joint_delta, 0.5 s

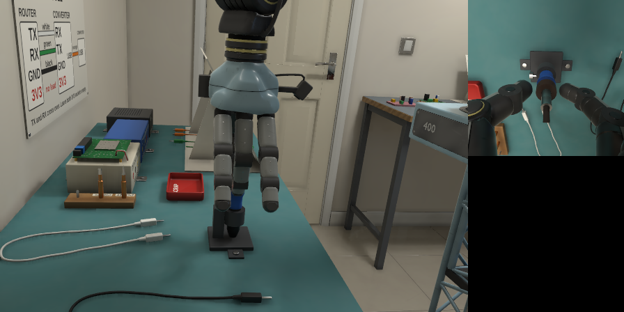R joints 21 28 34 122 154 -37 127, 594 68 965, 0 0 -100, 10 100 0, 35, tips 0 -30 176, 30 125 157, 0 28 178, -30 124 157. Torso joints 522. Camera 717 628 1186, -19 -93 -31, -98 18 6

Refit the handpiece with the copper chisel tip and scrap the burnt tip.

R402476380499596518887493t500504500i500501500m500496500r500500501
